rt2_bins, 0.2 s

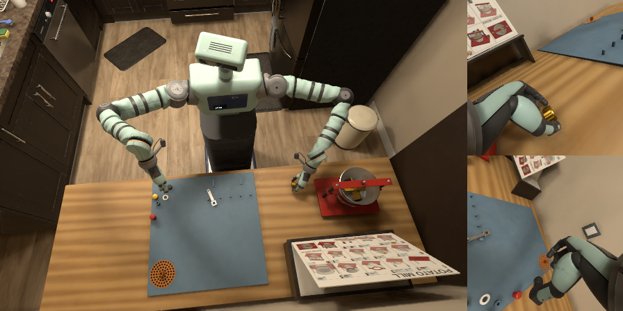R 508 -294 286, 3 -14 -99, 91 42 -3, 28, tips 13 12 90, 13 67 92, 5 36 62. L 482 289 17, -7 -36 -93, -98 19 0, 23, tips 13 -15 104, 13 -64 105, 5 -36 62. Base. Camera 847 -36 1207, -43 3 -90, 10 99 -1

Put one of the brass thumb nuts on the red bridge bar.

0 128 128 128 128 128 128 167 128 128 128 128 128 128 128 128 128 128 128 128 155 123 128 182 128 128 128 128 128 128 128 128 128 128 128 128
